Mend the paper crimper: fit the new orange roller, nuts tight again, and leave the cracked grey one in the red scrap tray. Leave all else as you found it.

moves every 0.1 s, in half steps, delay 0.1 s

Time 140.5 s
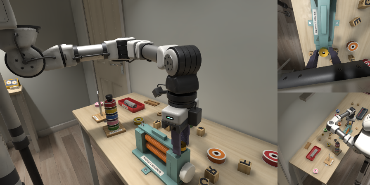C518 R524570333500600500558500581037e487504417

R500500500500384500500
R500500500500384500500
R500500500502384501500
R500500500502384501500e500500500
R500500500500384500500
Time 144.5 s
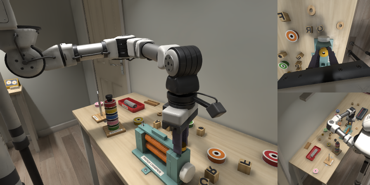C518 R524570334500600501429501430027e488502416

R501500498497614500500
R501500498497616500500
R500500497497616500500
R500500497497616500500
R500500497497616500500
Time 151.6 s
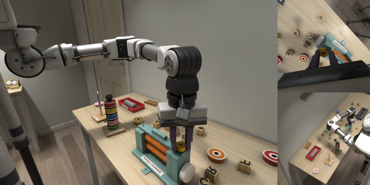C518 R524570334500600501401500511027e488503416

R500500497498616499500
R500500497498616499500
R500500497497616500500
R500500497497616500500
R500500497498616499500
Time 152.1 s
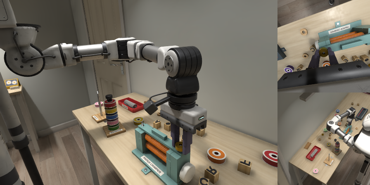C518 R524570334500600501455499590027e488504416

R498500499498616499500
R498500499498616499500e500508500
R498500499498612499500
R498500499497600500500
R500500500497584500500
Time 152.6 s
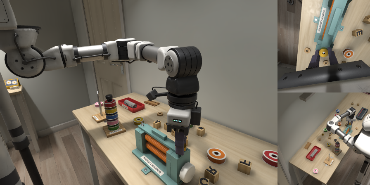C518 R524570334500600501549499587027e488505416

R500500500497560500500
R500500500497536500510
R500500500499518502500
hold
hold
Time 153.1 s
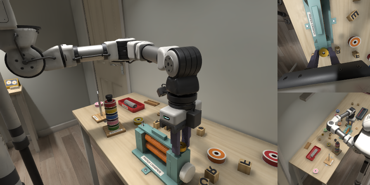C518 R524570334500600500579500562037e488505417

hold
hold
hold
R500500500500456500500
R500500500500412500500
R500500500500388500500
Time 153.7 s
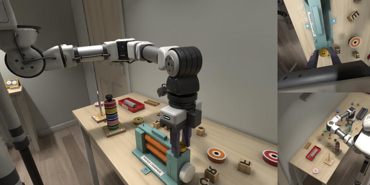C518 R524570334500600500573500569037e487505417

R500500500500386500500
R500500500502386501500
R500500500502384501500e500502500
R500500500502384501500
R500500500500384500500
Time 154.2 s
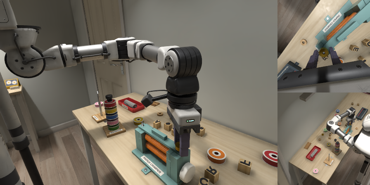C518 R524570334500600500484500599037e488504417

R500498500500386500500
R500500500500386500500
R500500500500386500500
R500500500500384500500
R500498500500384500500
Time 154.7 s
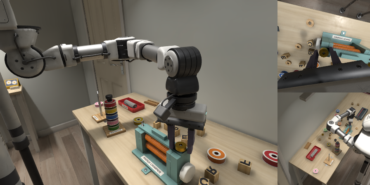C518 R524571334500600500409500541037e487504417

R500498500499386502500e500502500
R500500500499386502500
R500500500499386502500
R500500500502384501500
R498500499502384501500
